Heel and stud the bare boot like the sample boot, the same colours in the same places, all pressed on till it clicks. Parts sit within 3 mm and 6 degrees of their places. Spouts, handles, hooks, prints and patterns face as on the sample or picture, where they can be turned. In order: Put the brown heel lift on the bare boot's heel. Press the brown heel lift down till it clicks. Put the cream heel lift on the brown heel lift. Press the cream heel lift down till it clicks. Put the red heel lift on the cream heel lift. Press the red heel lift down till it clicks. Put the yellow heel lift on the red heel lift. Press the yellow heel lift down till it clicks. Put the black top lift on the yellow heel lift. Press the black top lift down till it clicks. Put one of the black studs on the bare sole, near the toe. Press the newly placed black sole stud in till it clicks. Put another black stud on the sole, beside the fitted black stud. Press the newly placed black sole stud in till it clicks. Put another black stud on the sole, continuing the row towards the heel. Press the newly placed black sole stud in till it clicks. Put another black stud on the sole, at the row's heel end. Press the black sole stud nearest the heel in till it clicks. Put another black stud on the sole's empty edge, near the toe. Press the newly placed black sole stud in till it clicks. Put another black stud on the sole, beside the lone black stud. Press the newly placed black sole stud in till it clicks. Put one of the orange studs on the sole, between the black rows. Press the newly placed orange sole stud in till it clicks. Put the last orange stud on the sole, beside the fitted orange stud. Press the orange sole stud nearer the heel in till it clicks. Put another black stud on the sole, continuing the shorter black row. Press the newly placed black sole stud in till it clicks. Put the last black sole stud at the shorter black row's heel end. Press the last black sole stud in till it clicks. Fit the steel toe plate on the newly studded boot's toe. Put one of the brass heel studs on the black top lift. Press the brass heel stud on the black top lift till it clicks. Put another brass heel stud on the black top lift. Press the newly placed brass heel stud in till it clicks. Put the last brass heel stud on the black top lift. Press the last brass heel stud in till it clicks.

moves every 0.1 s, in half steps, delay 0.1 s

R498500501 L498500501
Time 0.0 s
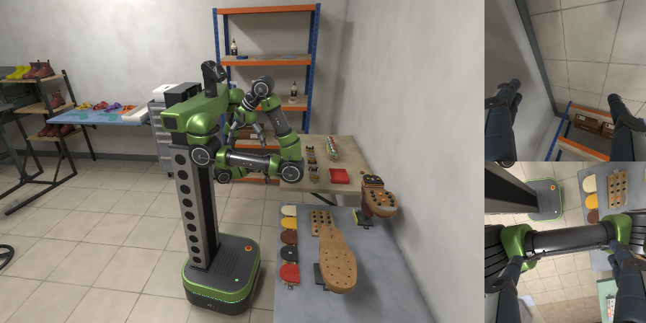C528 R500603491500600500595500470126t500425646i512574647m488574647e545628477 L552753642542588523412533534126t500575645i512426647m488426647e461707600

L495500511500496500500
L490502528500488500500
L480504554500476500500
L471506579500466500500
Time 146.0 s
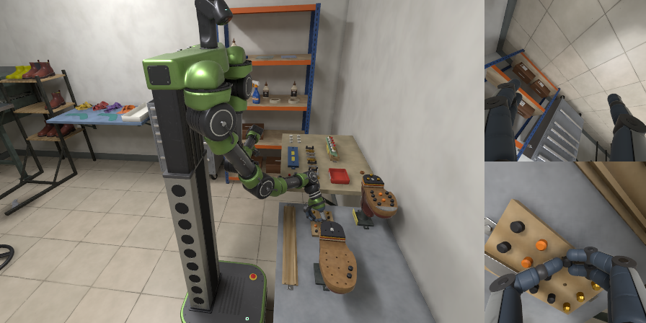C528 R585724504500600500439500580005t500488629i512510630m488510630e510641468 L506698632506588547421533449126t500575645i512426647m488426647e486652534

R507420455
R511406430
R513400416
R515396406
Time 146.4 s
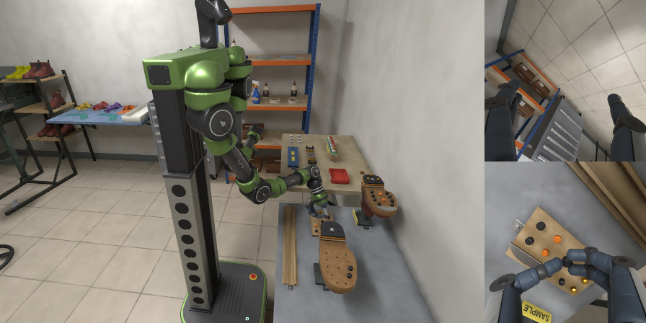C528 R587711497500600500439500580005t500488629i512510630m488510630e505645461 L506698632506588547421533449126t500575645i512426647m488426647e486652534

R516396404
R516396404
R516396404
R516398404
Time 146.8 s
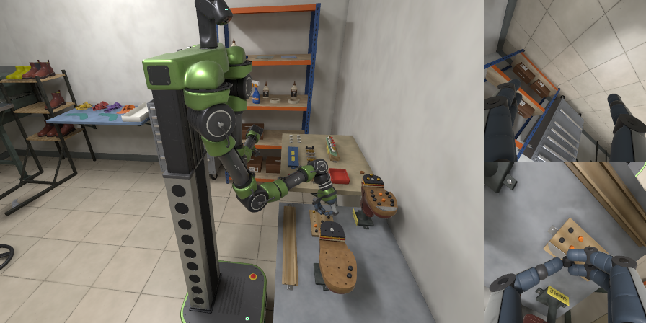C528 R590694482500600501439499580005t500488629i512510630m488510630e503647454 L506698632506588547421533449126t500575645i512426647m488426647e486652534

R517398401
R517398401
R515400400
R509406394
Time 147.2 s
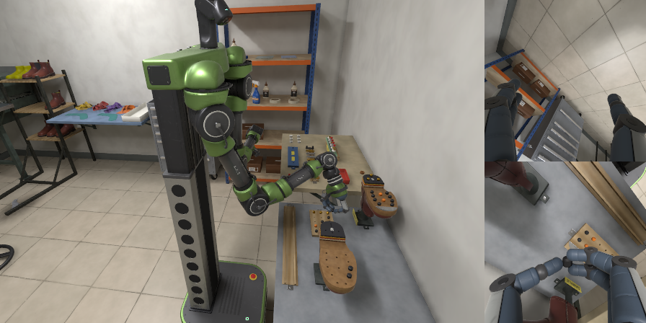C528 R593677465500600501440499580005t500488629i512510630m488510630e505647450 L506698632506588547421533449126t500575645i512426647m488426647e486652534

R501416386
R493428377
R484442373
R473460369
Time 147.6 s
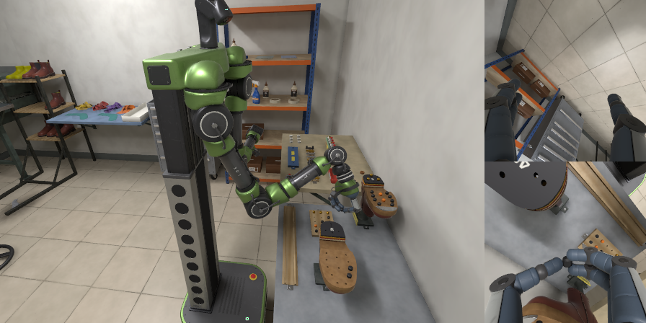C528 R594663447500600501440499580005t500488629i512510630m488510630e507647445 L506698632506588547421533449126t500575645i512426647m488426647e486652534

R465474366
R458486365
R455492364
R453498367
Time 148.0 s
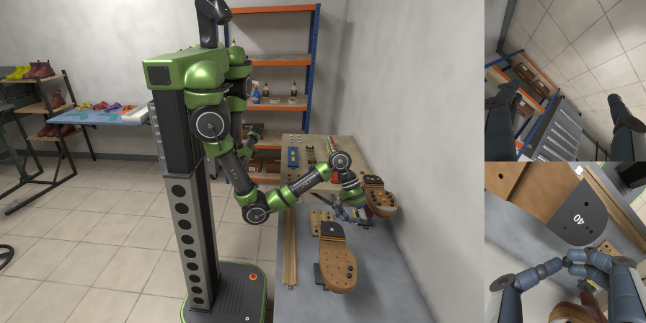C528 R588659425500600501440499580005t500488629i512510630m488510630e503648438 L506698632506588547421533449126t500575645i512426647m488426647e486652534

R454500371
R457502381
R462504392
R469508411
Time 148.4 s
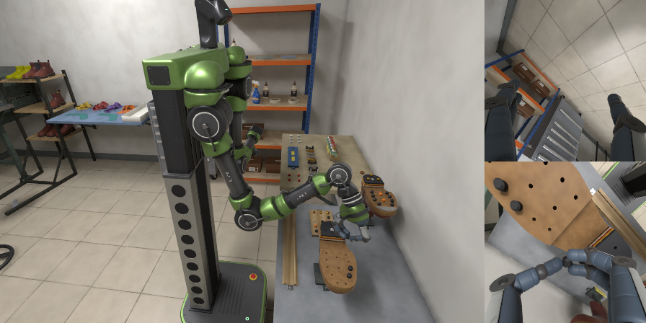C528 R581659404500600501439499580005t500488629i512510630m488510630e499649432 L506698632506588548421533449126t500575645i512426647m488426647e486652534

R474512431
R482518458
R491520480
R495516494
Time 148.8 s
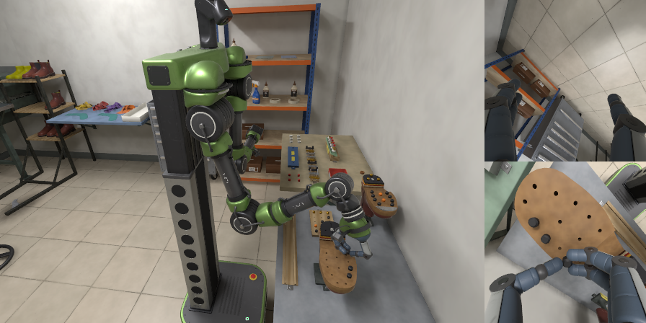C528 R578662393500600501439499580005t500488629i512510630m488510630e496650430 L506698632506588548421533449126t500575645i512426647m488426647e486652534

R497510499
hold
hold
hold
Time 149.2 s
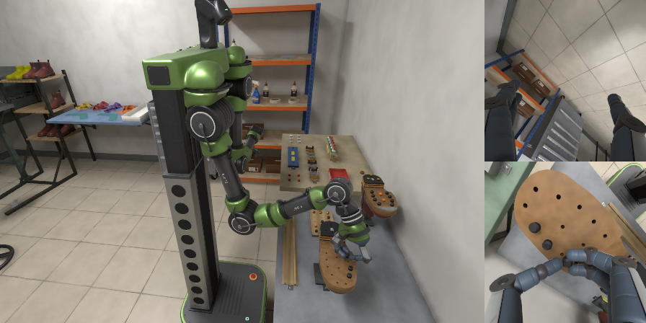C528 R577664392500600500440500580005t500488629i512510630m488510630e496650431 L506698632506588548421533449126t500575645i512426647m488426647e486652534

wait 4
R498500501
hold
hold
R501502493
R503506488
R503510488
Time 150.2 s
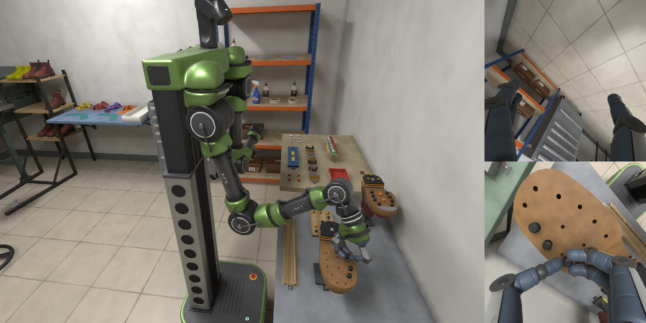C528 R578664392500600500440500580005t500488629i512510630m488510630e496650430 L506698632506588548421533449126t500575645i512426647m488426647e486652534

R501510493
R498508496
R497506499
R498506501
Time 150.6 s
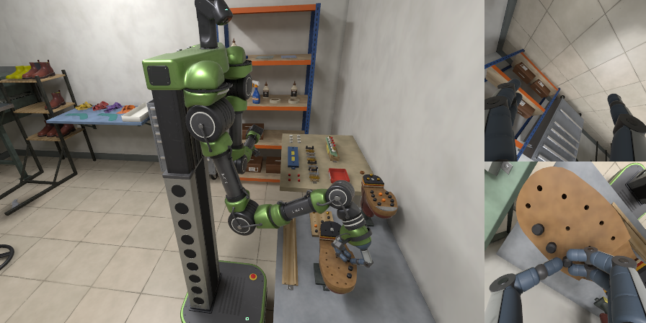C528 R578666391500600500440500580005t500488629i512510630m488510630e496650430 L506698632506588548421533449126t500575645i512426647m488426647e486652534

R498506501
hold
hold
R497502499
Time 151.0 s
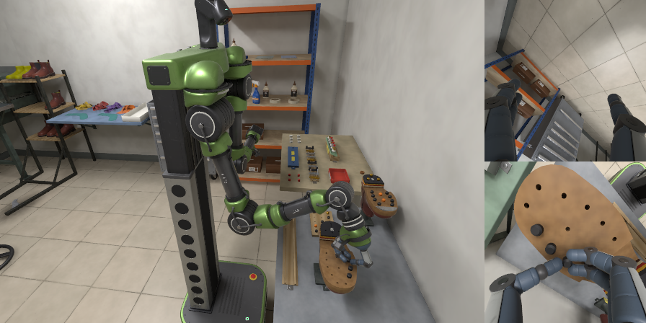C528 R578666391500600500440500580005t500488629i512510630m488510630e495650430 L506698632506588548421533449126t500575645i512426647m488426647e486652534

hold
hold
R500500500
R502498499
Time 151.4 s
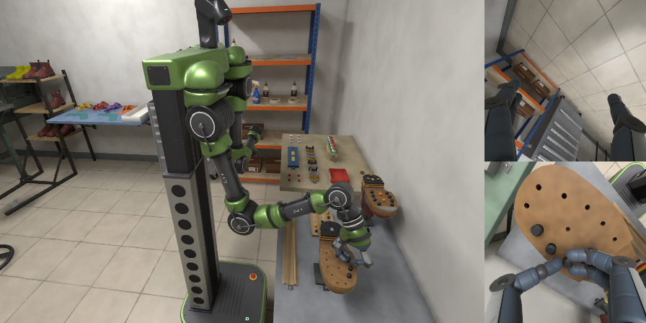C528 R578666391500600500440500580005t500488629i512510630m488510630e495650430 L506698632506588548421533449126t500575645i512426647m488426647e486652534

R501498502
R499498503
R495498504
R492498502
